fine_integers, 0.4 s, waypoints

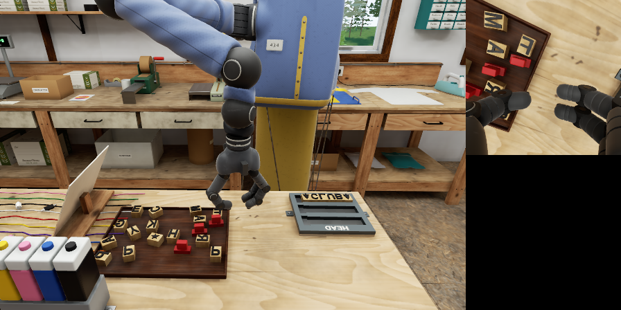R 749 -55 92, -1 0 -100, -56 83 0, 32, tips 0 -28 159, 15 27 160, -15 27 160. Base. Camera 1360 92 554, -87 -23 -44, -25 97 0
74903,-5496,9203,9174,-29937,-17,3211,0,-2806,15891,1517,2659,16008,-1517,2651,16037,0,0,0

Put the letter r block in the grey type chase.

81072,-11584,7229,3962,-31148,3,3212,0,-2762,15889,1517,2615,15999,-1517,2607,16029,5,4,-4
